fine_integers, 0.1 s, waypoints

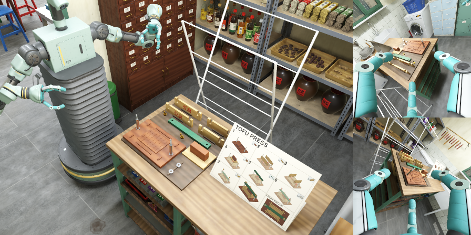R 376 -212 268, 51 83 -22, 86 -47 20, 96, tips 0 -60 147, 47 27 147, -47 27 147. L 365 386 341, 69 -62 -37, -64 -76 7, 96, tips 0 61 147, 47 -27 147, -47 -27 147. Base. Camera 1633 -560 1243, -54 48 -69, 66 75 1
37568,-21239,26787,-17387,-12237,-15653,9586,0,-6015,14670,4658,2697,14680,-4658,2697,14680,36518,38611,34117,21710,-7287,14287,9639,0,6083,14699,4674,-2680,14690,-4674,-2680,14690,0,0,0

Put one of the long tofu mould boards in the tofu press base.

37556,-21241,26786,-17371,-12237,-15669,7742,0,-5215,14670,3658,2097,14680,-3658,2097,14680,42653,38298,33040,23486,-6188,13383,7726,0,5183,14699,3674,-2080,14690,-3674,-2080,14690,-2,0,0
